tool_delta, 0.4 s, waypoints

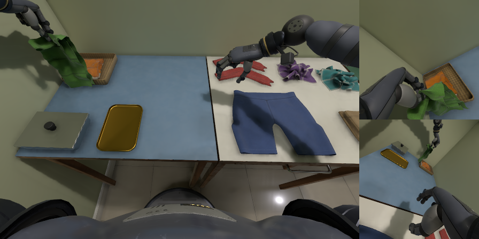R 191 384 439, -13 99 4, -96 -14 26, 60, tips 15 9 124, 24 84 125, 6 84 125, -10 40 66, -22 39 59. L -473 280 540, -1 100 6, 17 6 -98, 0, tips 16 -36 125, 25 -49 125, 7 -47 126, -10 -43 56, -22 -42 51. Base. Head 0 57. Camera 506, 0 84 54, 100 0 0

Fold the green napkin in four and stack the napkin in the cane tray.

R500500500500500500501t500500500i500500500m500500500r500500500l500500500 L506463507517500500501t501476490i496510495m498511494r500500500l500500500 B500500500
